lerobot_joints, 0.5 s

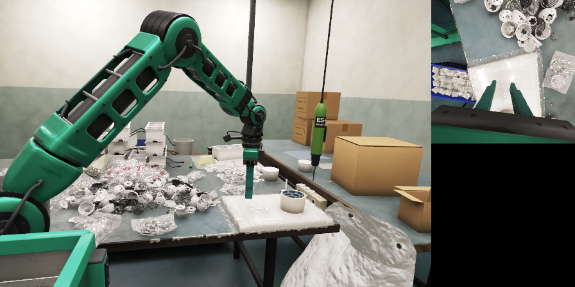R joints 70 38 23 86 24 54 38, 609 -626 843, 0 -1 -100, 94 -34 0, 39. Camera -236 -325 1197, 96 -20 -20, -20 -98 3
{"j1.pos": 70.3, "j2.pos": 38.2, "j3.pos": 23.0, "j4.pos": 86.4, "j5.pos": 24.0, "j6.pos": 54.4, "j7.pos": 38.0, "grip.pos": 31}

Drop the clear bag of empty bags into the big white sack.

{"j1.pos": 71.0, "j2.pos": 30.4, "j3.pos": 26.6, "j4.pos": 99.2, "j5.pos": 20.4, "j6.pos": 50.8, "j7.pos": 29.0, "grip.pos": 44}
